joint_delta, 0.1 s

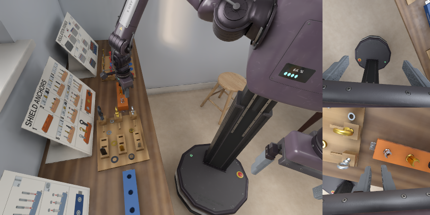R joints 42 119 -111 100 -23 11 -71, 67 -615 117, 0 0 -100, -57 -82 0, 20. L joints 153 -1 -131 115 -27 43 -153, 375 -19 385, 0 0 -100, 0 -100 0, 110. Torso joints 822. Base. Camera 593 -226 730, -63 -22 -75, -39 92 5

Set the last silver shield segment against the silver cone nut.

R511497547563449446571500 L501500500500500501500500 T499
